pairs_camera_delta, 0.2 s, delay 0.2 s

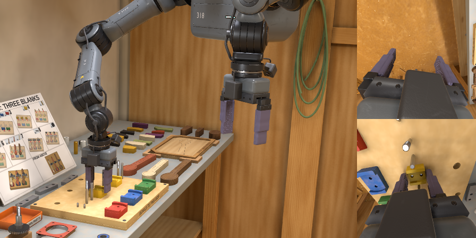R -242 205 1557, -4 98 22, -95 -11 30, 46. L 138 30 1106, -4 98 22, -59 -20 78, 94. Base. Camera 1456, 4 -98 -22

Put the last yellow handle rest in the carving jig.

R: position x=+22 y=-50 z=+40 rotation rx=+0.0 ry=-2.1 rz=-0.4 grip=+10 | L: position x=+0 y=+0 z=+0 | base forward=+0 left=+0 turn_left=+0.0
